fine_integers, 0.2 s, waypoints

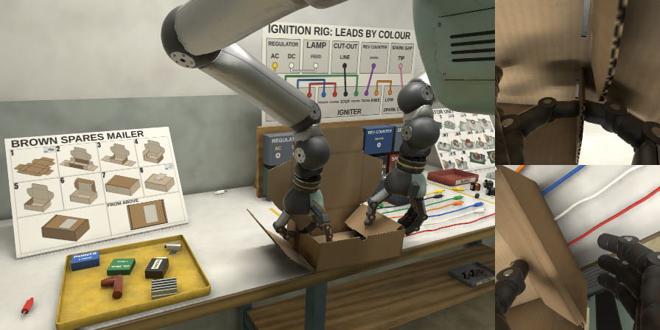R 387 -145 61, 18 3 -98, -44 -89 -10, 71, tips 0 -60 145, 23 29 147, 0 29 147, -23 28 147. L 462 86 34, 25 -2 -97, 9 100 0, 0, tips 0 11 127, 23 -80 145, 0 -4 129, -23 -85 143. Base. Camera -200 496 416, 89 -38 -25, -39 -92 -1
38736,-14512,6146,-29844,6991,-2544,7090,0,-6001,14483,2303,2856,14652,0,2859,14651,-2303,2820,14652,46240,8587,3355,1256,28810,-179,0,0,1126,12717,2303,-7956,14476,0,-449,12886,-2303,-8473,14268,0,0,0

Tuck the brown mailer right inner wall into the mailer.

39430,-14345,6171,-30562,4077,-2553,5946,0,-5961,14525,2303,1656,14652,0,1659,14651,-2303,1720,14652,46134,8626,2696,1319,28857,-140,0,0,-312,11867,2303,-7918,14494,0,1828,11181,-2303,-8962,13974,17,20,5
